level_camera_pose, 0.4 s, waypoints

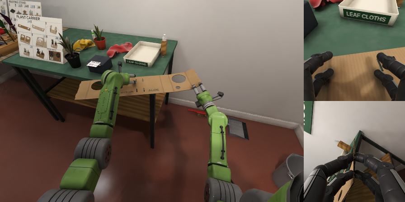R 267 521 635, -13 0 99, 53 84 7, 0, tips 19 -6 146, 18 6 147, -18 5 146, -18 -7 146. L -162 517 707, 5 56 82, 100 0 -7, 80, tips 18 48 146, 18 -48 147, -18 -48 147, -18 47 146. Base. Head -6 45. Camera 1407, 0 71 70, 100 0 0
R567630409487500599553584507000t500500500i500500500m500500500r500500500 L460629427505556582600500493080t500500500i500500500m500500500r500500500 B500500500 E500500

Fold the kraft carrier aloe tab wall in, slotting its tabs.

R565627409487500599577563510000t500533477i500454462m500456464r500542466 L460632427505557582600500494081i500499500m500498500r500504500
